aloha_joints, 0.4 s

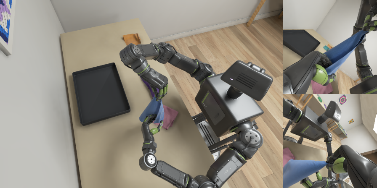R joints 125 17 -83 46 159 -115 -88, 414 -68 1191, 4 33 -94, -83 53 15, 0, tips 12 40 125, 21 49 125, 4 47 125, -12 47 122, -28 49 109. L joints 73 24 -57 77 142 -76 16, 416 -28 1004, -87 -45 -21, -46 89 -1, 29, tips 15 -25 124, 21 -69 125, 4 -69 125, -13 -69 122, -28 -71 109. Torso joints 258. Base. Camera 618 275 1835, -18 -49 -85, -94 33 0
[1.266, 0.418, -0.992, 1.339, 2.472, -1.327, 0.280, 0.30, 0.015, -0.025, 0.124, 0.021, -0.069, 0.125, 0.004, -0.069, 0.125, -0.013, -0.069, 0.122, -0.028, -0.071, 0.109, 2.174, 0.302, -1.441, 0.795, 2.776, -2.011, -1.533, 0.00, 0.012, 0.040, 0.125, 0.021, 0.049, 0.125, 0.004, 0.047, 0.125, -0.012, 0.047, 0.122, -0.028, 0.049, 0.109, 0.258, 0.000, 0.000, 0.000]

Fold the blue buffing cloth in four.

[1.257, 0.398, -1.002, 1.285, 2.447, -1.395, 0.215, 0.30, 0.015, -0.025, 0.124, 0.021, -0.069, 0.125, 0.004, -0.069, 0.125, -0.013, -0.069, 0.122, -0.028, -0.071, 0.110, 2.174, 0.302, -1.441, 0.795, 2.776, -2.011, -1.533, 0.00, 0.017, 0.060, 0.117, 0.020, 0.039, 0.121, 0.005, 0.042, 0.123, -0.012, 0.048, 0.122, -0.027, 0.050, 0.109, 0.258, 0.000, 0.000, 0.000]
